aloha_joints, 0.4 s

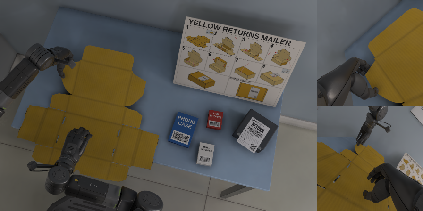R joints 39 15 -78 118 -19 -98 74, 403 23 825, 36 0 -93, 93 1 36, 32, tips 15 20 125, 21 69 126, 4 66 126, -12 68 122, -27 71 110. L joints 69 15 -54 51 42 -74 27, 663 157 838, -21 0 -98, -98 0 21, 52, tips 15 -13 124, 21 -80 125, 4 -80 126, -12 -81 122, -27 -83 110. Torso joints 275. Base. Camera 189 -330 2082, 31 7 -95, 24 -97 1
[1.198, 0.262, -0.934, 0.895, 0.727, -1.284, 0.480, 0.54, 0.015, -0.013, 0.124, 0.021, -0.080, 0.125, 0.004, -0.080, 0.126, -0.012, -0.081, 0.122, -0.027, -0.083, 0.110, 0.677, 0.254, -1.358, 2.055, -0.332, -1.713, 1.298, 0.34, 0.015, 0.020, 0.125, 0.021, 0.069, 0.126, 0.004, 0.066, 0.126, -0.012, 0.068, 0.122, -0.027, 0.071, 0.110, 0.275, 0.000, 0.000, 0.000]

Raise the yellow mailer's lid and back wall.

[1.190, 0.256, -0.936, 0.883, 0.723, -1.268, 0.478, 0.54, 0.015, -0.013, 0.124, 0.021, -0.080, 0.125, 0.004, -0.080, 0.126, -0.012, -0.081, 0.122, -0.027, -0.083, 0.110, 0.664, 0.283, -1.500, 1.983, -0.628, -1.628, 1.442, 0.09, 0.015, 0.031, 0.124, 0.021, 0.057, 0.125, 0.004, 0.057, 0.125, -0.012, 0.058, 0.122, -0.028, 0.059, 0.110, 0.275, 0.000, 0.000, 0.000]
